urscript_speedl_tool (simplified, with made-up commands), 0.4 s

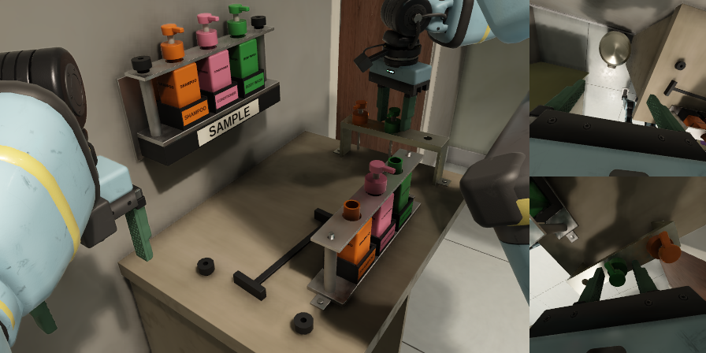R 241 397 818, -1 100 -1, -58 0 82, 50. L -195 330 330, 0 100 0, 61 0 79, 110. Base. Camera 1309, -3 54 84, 100 6 0

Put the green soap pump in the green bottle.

right: speedl(in_tool([0.000, 0.000, 0.018, 0.00, 0.00, 0.00]), a=5)
right: rq_move(140)
left: speedl(in_tool([0.000, 0.000, 0.000, 0.00, 0.00, 0.00]), a=5)
left: rq_move(0)
set_base([0.000, 0.000, 0.000])
